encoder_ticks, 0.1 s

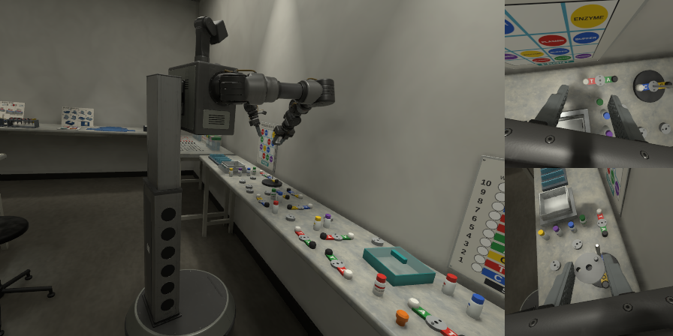R joints 95 19 -107 95 -32 3 -89, 568 44 279, 14 66 -74, 98 -21 0, 41. L joints -60 143 33 89 -28 14 -63, 657 346 284, 36 -20 -91, -49 -87 0, 58. Torso joints 841. Base. Camera -413 -1085 467, 57 79 -24, 82 -56 9
3130,2259,836,3134,1679,2086,1038,41,1361,3679,2420,3065,1727,2206,1334,58,841,0,0,2048

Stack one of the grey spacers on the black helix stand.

3129,2257,835,3130,1680,2087,1038,35,1361,3679,2420,3065,1727,2206,1334,58,841,0,0,2048
